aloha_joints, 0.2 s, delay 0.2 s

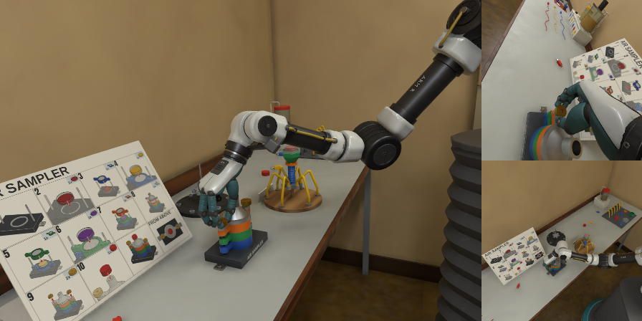R joints 29 20 83 30 -76 -17, 577 -339 110, 0 0 -100, 97 25 0, 17, tips 9 31 123, 25 60 125, 6 65 125, -10 41 56, -22 41 51. Torso joints 402. Base. Camera 796 371 461, -35 -90 -28, -92 38 -7
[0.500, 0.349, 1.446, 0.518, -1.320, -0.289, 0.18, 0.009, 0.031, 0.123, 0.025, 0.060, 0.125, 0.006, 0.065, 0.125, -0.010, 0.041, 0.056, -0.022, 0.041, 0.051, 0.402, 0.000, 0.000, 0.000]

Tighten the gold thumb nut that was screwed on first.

[0.465, 0.268, 1.489, 0.218, -1.297, 0.064, 0.00, 0.022, 0.050, 0.117, 0.021, 0.050, 0.121, 0.005, 0.049, 0.118, -0.010, 0.043, 0.056, -0.022, 0.042, 0.051, 0.402, 0.000, 0.000, 0.000]
